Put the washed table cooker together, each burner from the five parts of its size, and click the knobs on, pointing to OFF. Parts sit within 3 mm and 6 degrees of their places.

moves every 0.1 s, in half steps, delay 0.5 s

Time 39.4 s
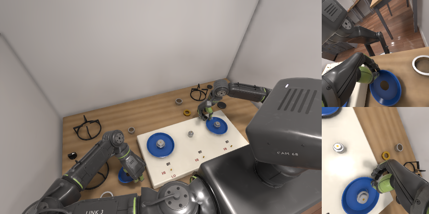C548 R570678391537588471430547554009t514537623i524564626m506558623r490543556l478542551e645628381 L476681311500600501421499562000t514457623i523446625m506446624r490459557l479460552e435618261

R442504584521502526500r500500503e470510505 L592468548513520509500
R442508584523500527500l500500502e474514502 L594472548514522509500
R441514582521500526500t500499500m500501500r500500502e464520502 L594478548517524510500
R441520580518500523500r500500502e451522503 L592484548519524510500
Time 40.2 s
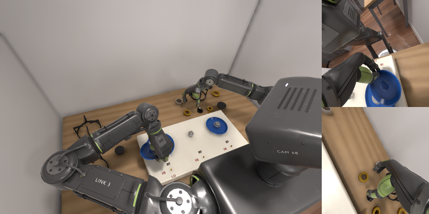C548 R548675421514598488422518560065t515507625i524587625m506587625r490541564l479538558e632629385 L503660327491599514436484576000t515457623i523446625m506446624r490458556l478459551e438613295

R495516505502500501500 L590512549511516504500e583496573
L585522546511512502500e578506560
L568532537508508500500
R499500496 L547536526506506501500m499520488r500499499l500499500
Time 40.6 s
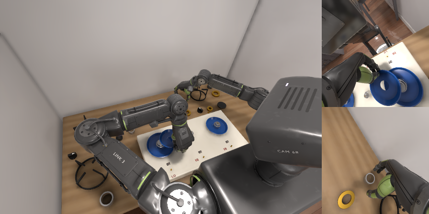C548 R536681436502600497421503561066t515506625i524587625m506587625r490541566l478539559e622633386 L523658338488595527452470583000t515457623i523446625m506446624r490458556l478459551e452610320

L526534512
L509524504
L501514498
hold
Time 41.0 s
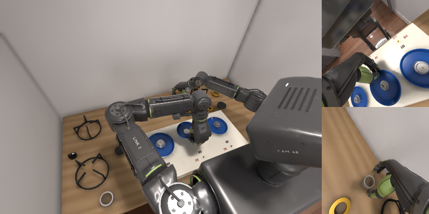C548 R534685439500600498421501562066t515506625i524587625m506587625r490540566l478539559e619635385 L540660348489593536462463585000t515457623i523446625m506446624r490458556l478459551e470608336

L499500496
hold
hold
hold
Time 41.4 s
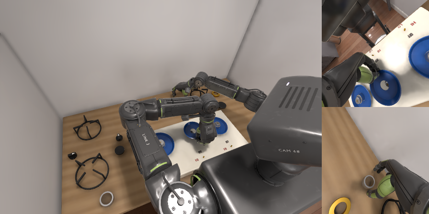C548 R534686439500600499421501562066t515506625i524587625m506587625r490540566l478539559e619635385 L550668354490592539465460585000t515457623i523446625m506446624r490457556l478458551e478612340

hold
Lt507460474i495525487
R497496497 L497498497
L495498495
R497496497
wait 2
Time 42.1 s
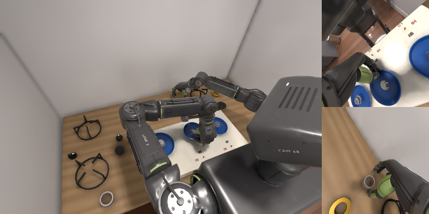C548 R534686439500600499421501562066t515506625i524587625m506587625r490540566l478539559e619635385 L550669354490592539465460585000t515457623i523446625m506446624r490457556l478458551e478613340

L499502504495500505500
L496508509488500511500
L497520507
L500532500
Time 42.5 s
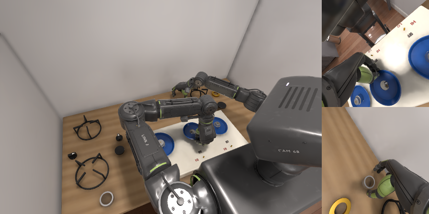C548 R534686439500600499421501562066t515506625i524587625m506587625r490540566l478539559e619635385 L549669353490592539465460585000t514457623i523446625m505446624r490457556l478458551e477613339

L499538496500500502500
L497534497
L499524496
L500514498
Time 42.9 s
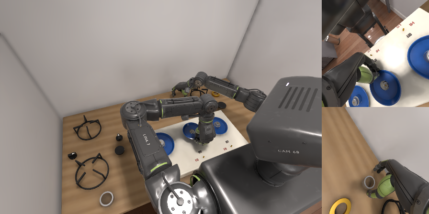C548 R534685439500600499421501562066t515506625i524587625m506587625r490540566l478539559e619635385 L549670354486593535466462586000t514457623i523446625m505446624r490457556l478458551e479613341

hold
hold
L500490498
L500478498
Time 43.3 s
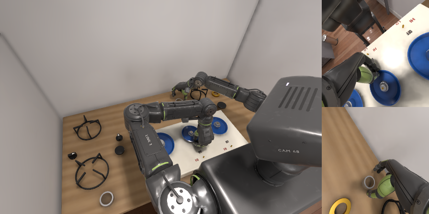C548 R534686439500600499421501562066t515506625i524587625m506587625r490540566l478539559e619635385 L549677355485593534467463587000t514457623i523446625m505446624r490457556l478458551e481617341

L500464498e500476502
L499458496e494472499
L499462496
L498472499t506460474i495525486
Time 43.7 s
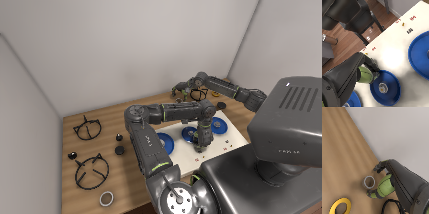C548 R534685439500600499421501562066t515506625i524587625m506587625r490540566l478539559e619635385 L549679355485593534467463587000t514458623i523447625m505446624r490457556l478458551e481618341

L500484498
hold
hold
hold
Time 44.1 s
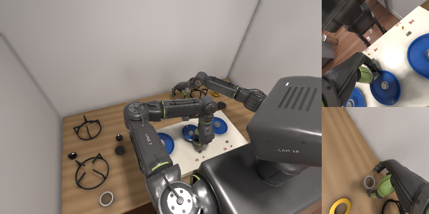C548 R534686439500600499421501562066t515506625i524587625m506587625r490540566l478539559e619635385 L549673355485593534467463587000t514458623i523446625m505446624r490457556l478458551e480614341

L498502499504500499500
L498508499506500501500
L499520496
L501528496
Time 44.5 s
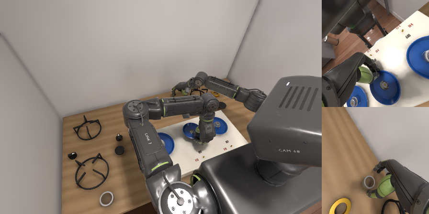C548 R534686439500600499421501562066t515506625i524587625m506587625r490540566l478539559e619635385 L549669355485593534467463587000t514458623i523447625m505446624r490457556l478458551e480613341

L499532496
L498528499
L500522498
L500512498
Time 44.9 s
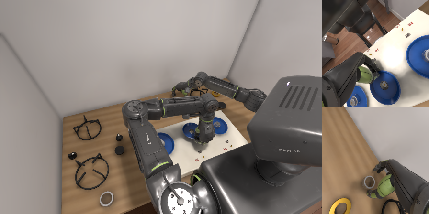C548 R534686439500600499421501562066t515506625i524587625m506587625r490540566l478539559e619635385 L549670355485592536467461586000t514458623i523447625m505446624r490457556l478458551e480613341

hold
L500500498
hold
hold
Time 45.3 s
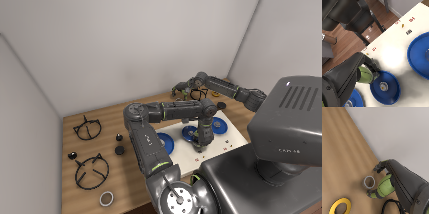C548 R534686439500600499421501562066t515506625i524587625m506587625r490540566l478539559e619635385 L549677355484592536467461586000t514458623i523447625m505446624r490457556l478458551e480617341

hold
hold
R501512498 Lt503477490i497513494m500510495
R501526498502500501500 L500496498t500501500i500501500m500501500
